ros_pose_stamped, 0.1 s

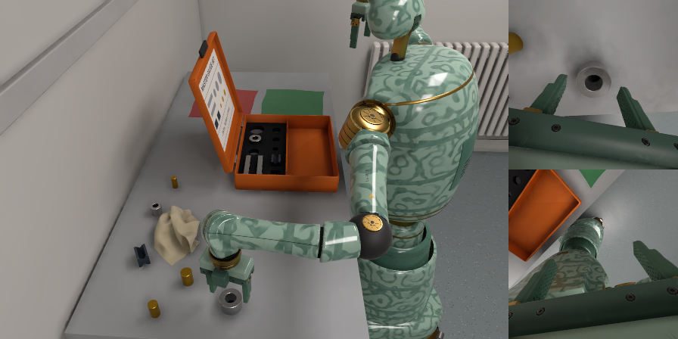R 294 -187 367, 0 0 -100, 0 -100 0, 110. L 221 671 56, -1 0 -100, -97 -24 1, 73. Base. Camera -151 1086 861, 45 -64 -62, -83 -56 -2
right_pose: {position: {x: 0.2937, y: -0.1874, z: 0.3667}, orientation: {x: -1.000, y: 0.000, z: 0.001, w: 0.000}}
right_gripper: {position: 0.1100}
left_pose: {position: {x: 0.2211, y: 0.6706, z: 0.0556}, orientation: {x: 0.786, y: -0.618, z: -0.003, w: 0.002}}
left_gripper: {position: 0.0734}
base: {forward: 0.0000, left: 0.0000, turn_left: 0.000}

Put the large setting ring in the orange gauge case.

right_pose: {position: {x: 0.2938, y: -0.1875, z: 0.3666}, orientation: {x: -1.000, y: 0.000, z: 0.001, w: 0.000}}
left_pose: {position: {x: 0.2201, y: 0.6713, z: 0.0382}, orientation: {x: 0.786, y: -0.618, z: -0.003, w: 0.001}}
